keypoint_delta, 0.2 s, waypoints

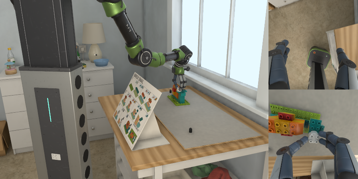R 273 512 1622, 4 99 -12, 45 -12 -88, 28, tips 0 -23 144, 12 23 146, -12 23 146. L -448 378 1765, -5 98 20, 100 6 -6, 126, tips 0 75 145, 12 -74 147, -12 -74 147. Base. Camera 634, -1 30 95, 100 4 0

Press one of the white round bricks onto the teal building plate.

R494470505494501507506500498t500495501i500505500m500506500 L500500500500500499500500499 B500500500
